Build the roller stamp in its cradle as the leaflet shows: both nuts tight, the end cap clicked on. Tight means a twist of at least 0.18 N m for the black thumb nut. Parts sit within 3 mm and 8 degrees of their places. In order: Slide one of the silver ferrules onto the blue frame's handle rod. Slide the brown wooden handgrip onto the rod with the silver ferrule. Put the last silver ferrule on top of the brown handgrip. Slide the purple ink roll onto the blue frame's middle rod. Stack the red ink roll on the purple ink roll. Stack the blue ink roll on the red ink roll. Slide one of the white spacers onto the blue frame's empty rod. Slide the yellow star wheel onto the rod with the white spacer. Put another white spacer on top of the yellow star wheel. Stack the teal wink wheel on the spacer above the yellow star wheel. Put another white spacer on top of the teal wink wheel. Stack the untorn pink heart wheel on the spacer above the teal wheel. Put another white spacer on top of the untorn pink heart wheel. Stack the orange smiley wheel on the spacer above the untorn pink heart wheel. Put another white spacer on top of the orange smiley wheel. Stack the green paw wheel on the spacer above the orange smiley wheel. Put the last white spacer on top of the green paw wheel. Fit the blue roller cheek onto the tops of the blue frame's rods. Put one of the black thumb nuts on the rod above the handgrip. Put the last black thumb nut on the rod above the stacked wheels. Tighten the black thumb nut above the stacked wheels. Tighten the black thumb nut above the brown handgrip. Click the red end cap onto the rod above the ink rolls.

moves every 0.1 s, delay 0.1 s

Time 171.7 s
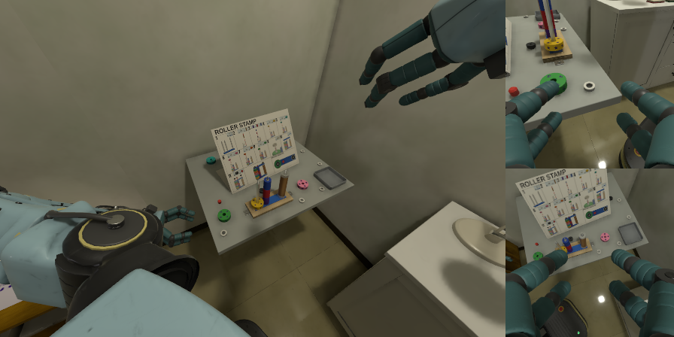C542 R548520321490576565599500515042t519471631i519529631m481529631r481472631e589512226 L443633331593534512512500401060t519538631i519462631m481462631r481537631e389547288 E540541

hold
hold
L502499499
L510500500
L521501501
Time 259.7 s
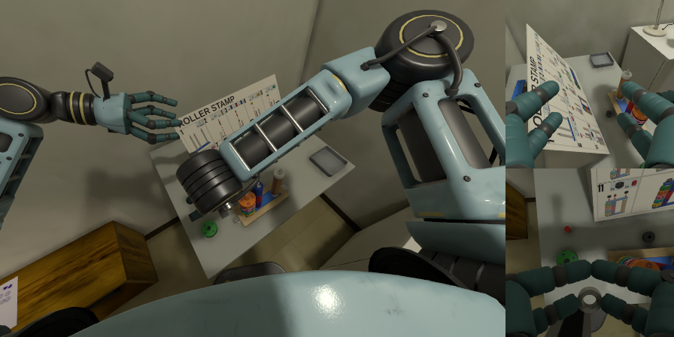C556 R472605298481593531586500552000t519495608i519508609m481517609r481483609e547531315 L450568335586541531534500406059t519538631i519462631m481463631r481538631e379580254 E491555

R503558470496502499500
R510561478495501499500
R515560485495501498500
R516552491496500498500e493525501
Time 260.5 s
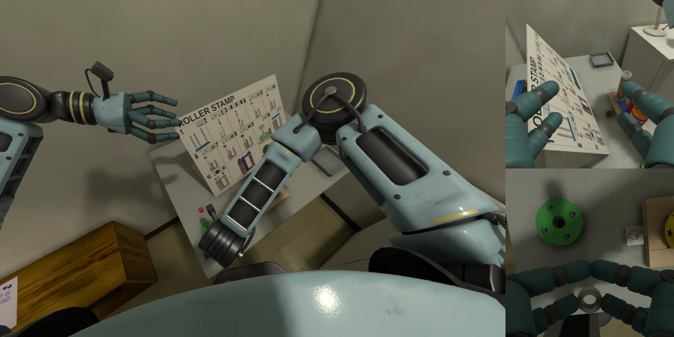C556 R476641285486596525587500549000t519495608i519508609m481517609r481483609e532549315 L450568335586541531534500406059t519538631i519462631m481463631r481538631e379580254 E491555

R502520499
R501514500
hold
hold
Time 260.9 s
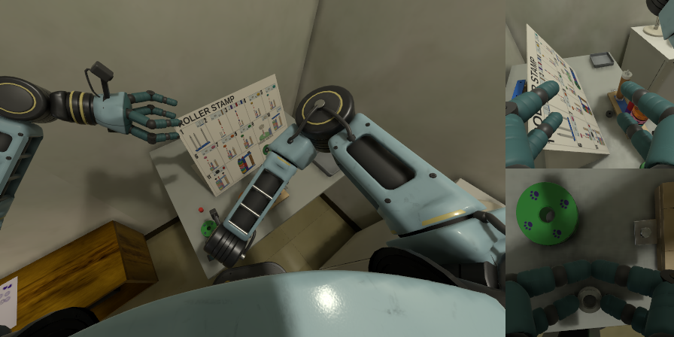C556 R476648285486596524587500549000t519495608i519508609m481517609r481483609e531554315 L450568335586541531534500406059t519538631i519462631m481463631r481538631e379580254 E491555

hold
hold
hold
R502500499
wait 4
Rt500496501i500503500m500501500r500499500
Rt500487501i500511501m500505500r500495500
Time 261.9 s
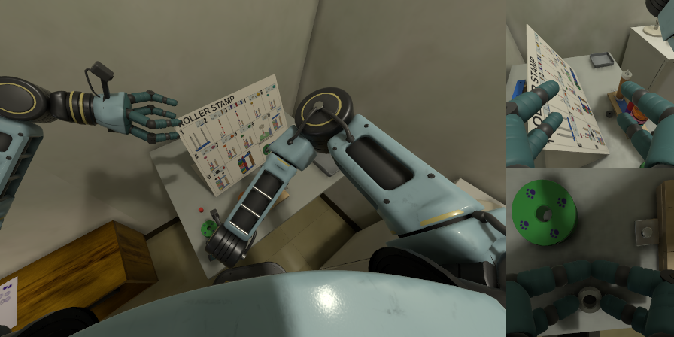C556 R476649285486596524587500549000t519495608i519508609m481517609r481483609e531554315 L450568335586541531534500406059t519538631i519462631m481463631r481538631e379580254 E491555

Rt500485501i500516501m500508501r500493501
Rt500484501i500515501r500493501
Rt500490500
hold
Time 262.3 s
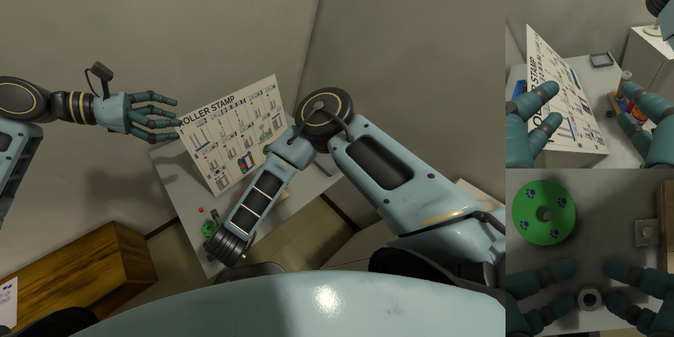C556 R476649285486596524587500549025t519480610i519521610m481523609r481477609e531554315 L450568335586541531534500406059t519538631i519462631m481463631r481538631e379580254 E491555

Rr500499500
R501498500
R501490500
R501479500
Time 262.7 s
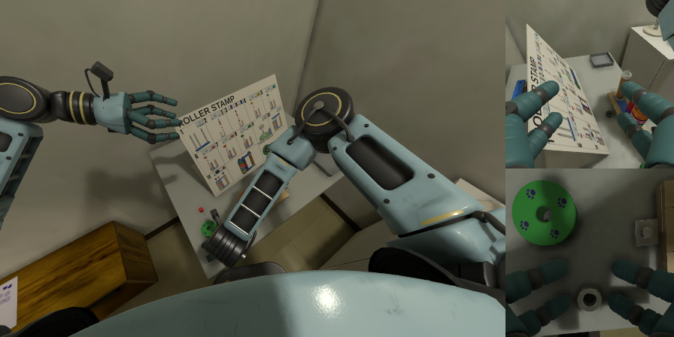C556 R476648285486596524587500549035t519475610i519526610m481525610r481475610e531554315 L450568335586541531534500406059t519538631i519462631m481463631r481538631e379580254 E491555

R501467499
R501460499
R501462500
R501469500
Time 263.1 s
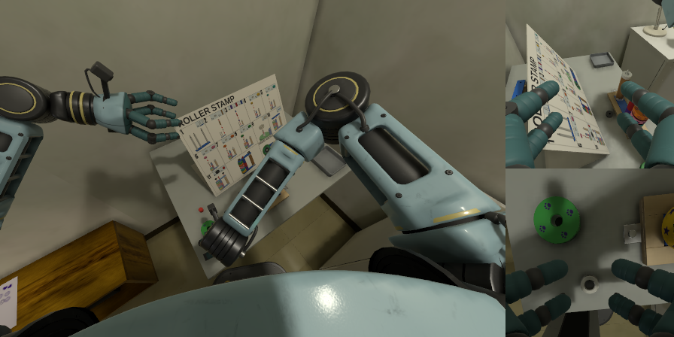C556 R476637285486596524587501549035t519475609i519526610m481525610r481475610e534548315 L450568335586540531534500406059t519538631i519462631m481463631r481538631e379580254 E491555

R501481499
R501491499
hold
hold
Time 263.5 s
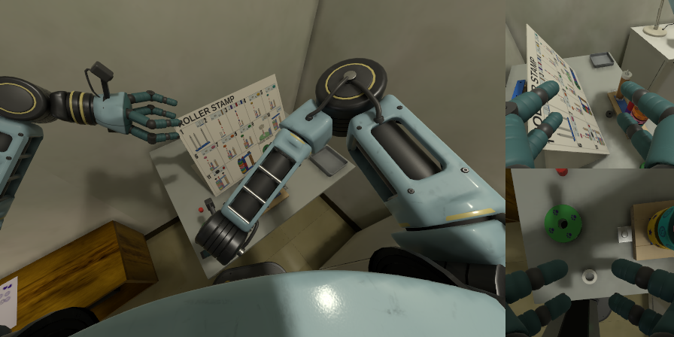C556 R476631285486596524587501549035t519475609i519526610m481525610r481475610e536544316 L450568335586540531534500406059t519538631i519462631m481463631r481538631e379580254 E491555

hold
Rt500498502i500501502m500502502r500498502
Rt500490512i500510512m500511512r500490512
Rt500476520i500525520m500525520r500475520
Rt500468519i500534519m500534519r500466519
Rt500470510i500530511m500530511r500470511
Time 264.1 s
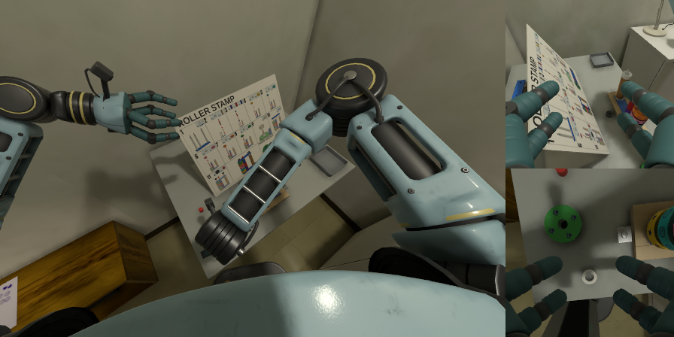C556 R476631285486596524587500549054t519464621i519534620m481535620r481465620e536544316 L450568335586541531534500406059t519538631i519462631m481463631r481538631e379580254 E491555

Ri500518504m500518504r500482504
Ri500510500m500510500r500491500
Rm500504500r500496500
hold
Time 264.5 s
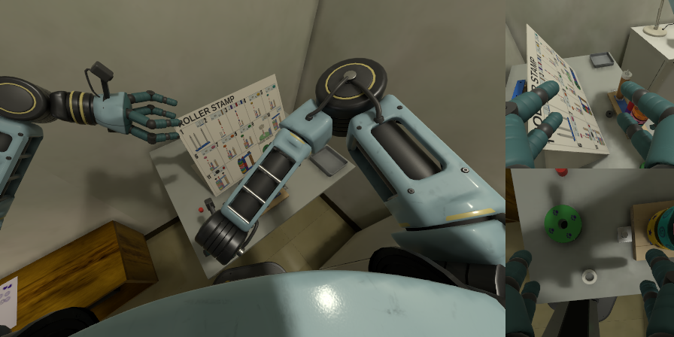C556 R476631285486596524587500549112t519435631i519564632m481564631r481436631e536544316 L450568335586541531534500406059t519538631i519462631m481463631r481538631e379580254 E491555

R497492500
R490479501499501499500 L501499498
R483463503499503499500 L501499498501500501500
R479450505499506500500
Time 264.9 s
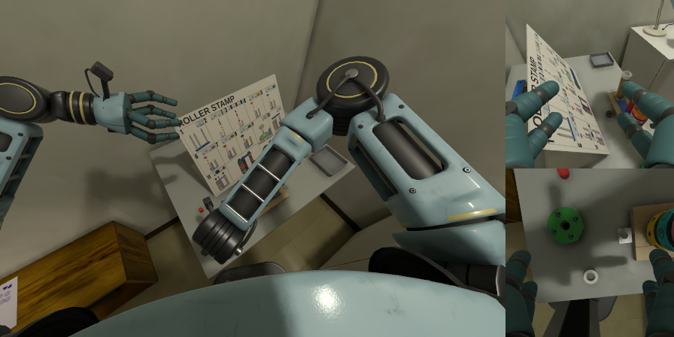C556 R475629285486596524587500549112t519434631i519567631m481566631r481434631e536543315 L450568335586541531534500406059t519538631i519462631m481463631r481538631e379580254 E491555

R481442511502509501500
R490439518506512503500 L501499499500500500500
R502442527509513504500e517467494
R514446535510513504500
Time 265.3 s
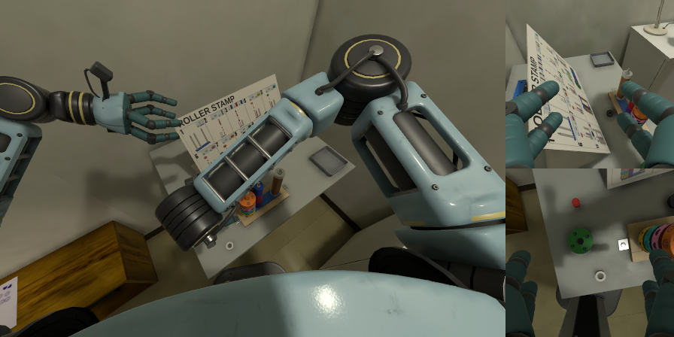C556 R469610289488596526591500541112t519434631i519567631m481566631r481434631e537535314 L450568335586541531534501406059t519538631i519462631m481463631r481538631e379579254 E491555

R524453542509512503500
R530460548506510502500
R534466552504508501500
R537471553503506500500
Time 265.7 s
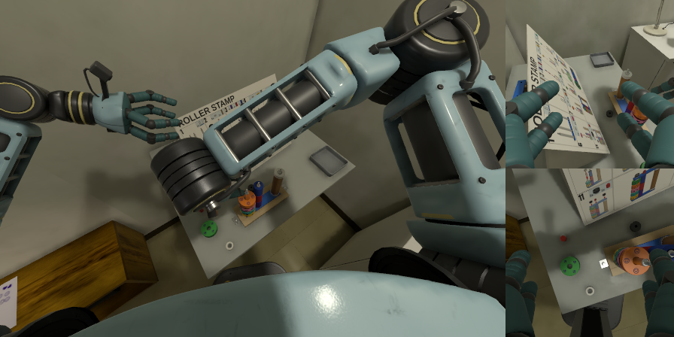C556 R475593303488592537596501527112t519434631i519567631m481566631r481434631e549525313 L450568335586541531534500406059t519538631i519462631m481463631r481538631e379579254 E491555

R539473553502505499500 L503505495500502500500t500488500i500512500m500511500r500488500
R541474553502504499500 L507514487500506500500t500493499i500511499m500511499r500489499
R542475552501504500500 L512525477500511499500t500497500i500504500m500504500r500496500
R543475551501503500500 L517535469500515499500t500496500i500505500m500505500r500495500
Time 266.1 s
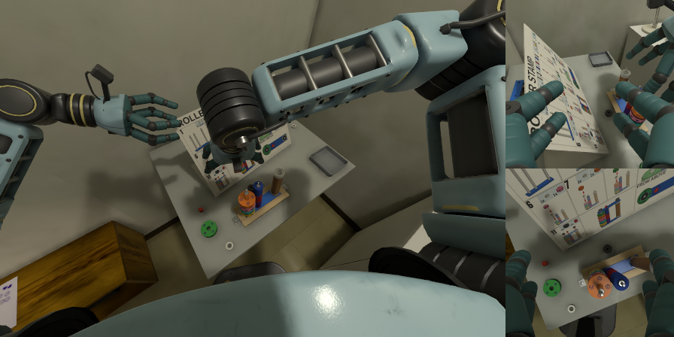C556 R487583321491591540598501522112t519434631i519567631m481566631r481434631e567525312 L450569334587541529532500405045t519531631i519469631m481469631r481531631e379580253 E491555

R545474550501503500500 L520542464500518499500t500490498i500513497m500512498r500487498
R547474548501503499500 L522545462500520499500t500479494i500530489m500529490r500470490
R545476542501503499500 L522545461500520499500t500496499i500507499m500506499r500494499
R539480534501503499500e525501487 L522545461500520499500t500505502i500492502m500493502r500508502
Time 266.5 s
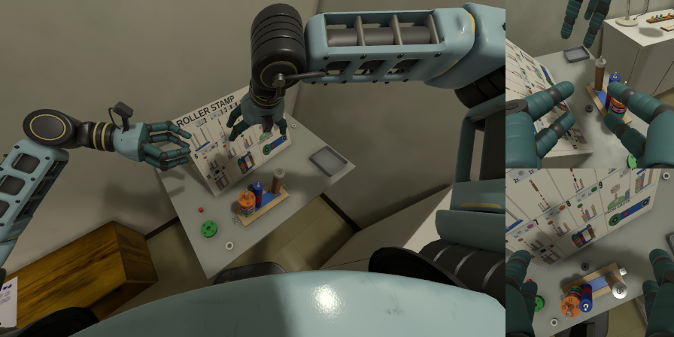C556 R502575338491591540598501518112t519434631i519567631m481566631r481434631e583527307 L456583322591539513514500401023t519521629i519482629m481481629r481518629e380585248 E491555

R528485524 L521545461500520499500i500484505m500485505
R516492513502502500500 L521546461500520499500
L521546461499520499500
R502499500 L521546461499520499500
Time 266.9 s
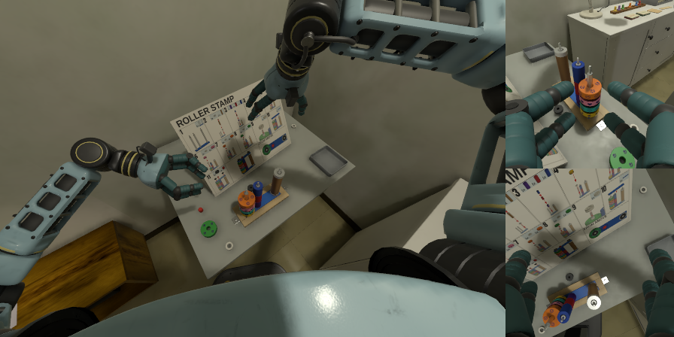C556 R513569348493591541599501516112t519434631i519567631m481566631r481434631e589528304 L463599309592538491490501400033t519525631i519476630m481476631r481524630e382592244 E491555

L521545461499521499500
L521545461500520499500
L521545462500520500500
L521545462500520500500
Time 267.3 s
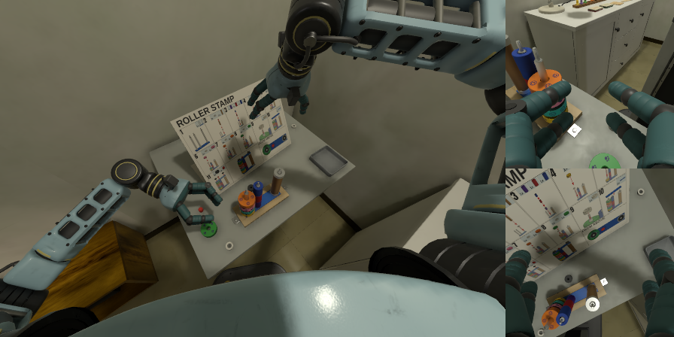C556 R513569348493591542599501515112t519434631i519567631m481566631r481434631e590528303 L471615295588536469467500406035t519526631i519474631m481474631r481526631e388598244 E491555

L520541465499518500500
L516534471499515500500
L511523479500511500500
L506512488
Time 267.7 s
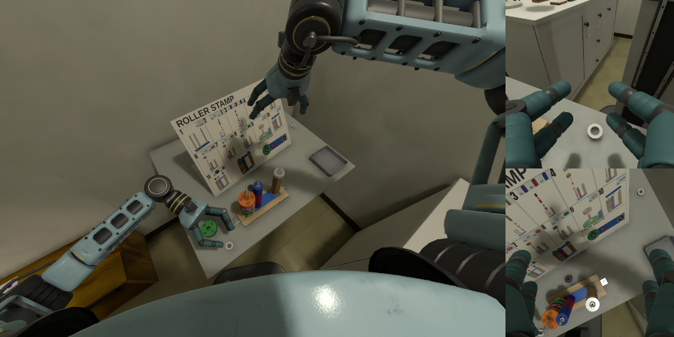C556 R513569348493591542599501515112t519434631i519567631m481566631r481434631e590528303 L477629282580534450447500415035t519526631i519474631m481474631r481526631e394604245 E491555

hold
hold
hold
hold
hold
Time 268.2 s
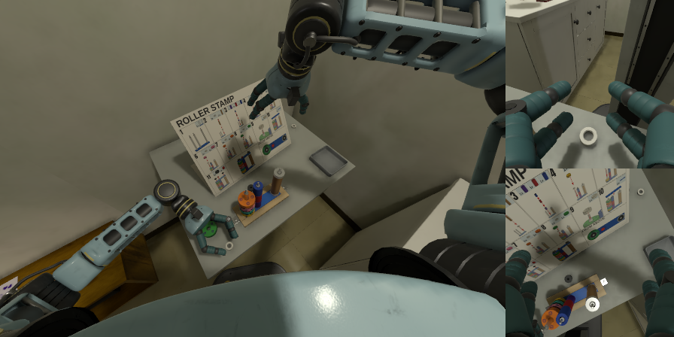C556 R513569348493591542599501515112t519434631i519567631m481566631r481434631e590528303 L478632280577535446443500418035t519526631i519474631m481474631r481526631e395605245 E491555

hold
hold
R499500499
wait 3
L500508499
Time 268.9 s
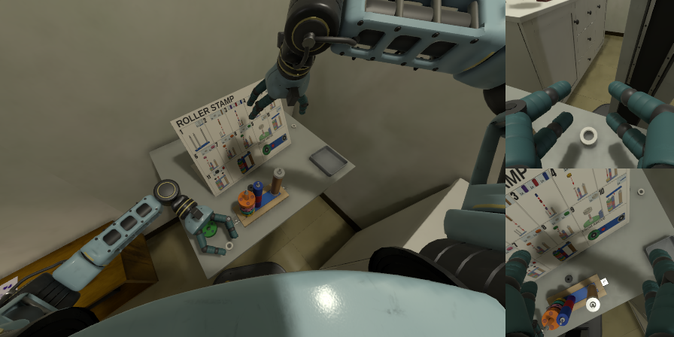C556 R513569348493591542599501515112t519434631i519567631m481566631r481434631e589528304 L478632280577535446443500418035t519526631i519474631m481474631r481526631e395605245 E491555

L501517499
L501522499
L501522500
L500521499
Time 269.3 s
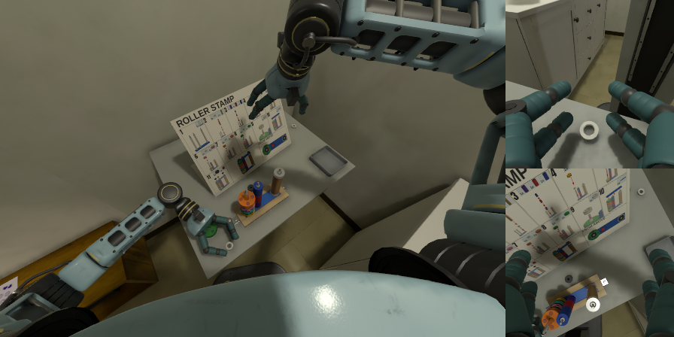C556 R513569348493591542599501515112t519434631i519567631m481566631r481434631e589528304 L479638280577534446443500418035t519526631i519474631m481474631r481526631e396606245 E491555

L500519499
L500512499500500500500
hold
Lt500495500i500504500m500504500r500495500
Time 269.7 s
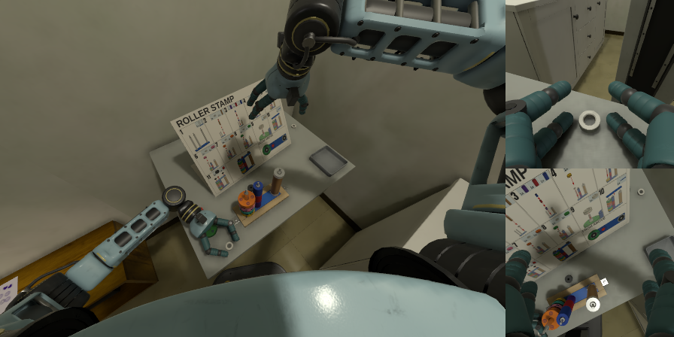C556 R513569349493590542599501515112t519434631i519567631m481566631r481434631e589528304 L479643280577534446442500418035t519526631i519474631m481474631r481526631e398607245 E491555

Lr500491500
Li500504500
R500499499 Lt500495500i500504500m500505500r500495500
Lt500495500i500504500r500494499
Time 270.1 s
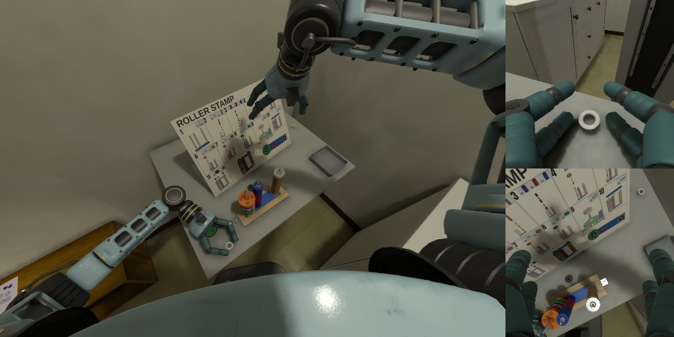C556 R513569349493590542599501515112t519434631i519567631m481566631r481434631e589528304 L478643280577534446442500418027t519521631i519478631m481474631r481525632e398607246 E491555

Li500504500r500493499
Li500504500m500501499r500493499
L500504498
hold
